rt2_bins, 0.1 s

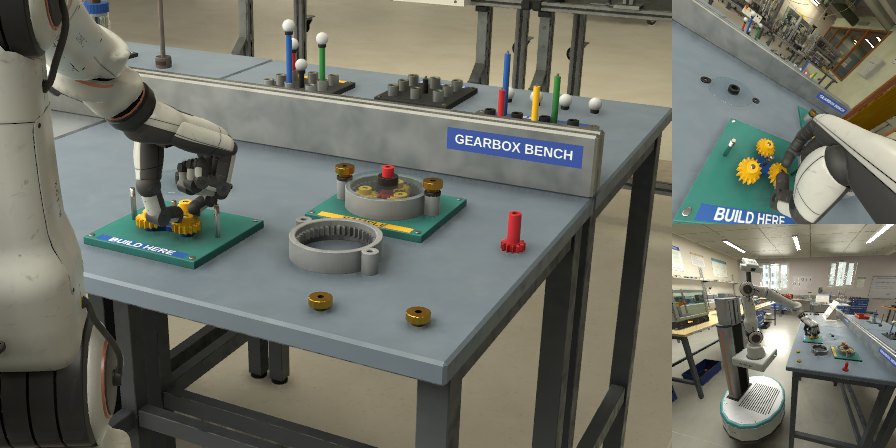R 491 222 33, 7 0 -100, 98 -17 7, 2, tips 25 50 154, 25 82 157, 9 64 89, -14 61 79, -31 60 72. Base. Camera -458 -687 536, 76 53 -36, 57 -82 0

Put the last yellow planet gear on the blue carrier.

0 128 128 129 128 128 128 249 128 126 129 128 130 129 128 128 128 128 128 128 128 128 128 128 128 128
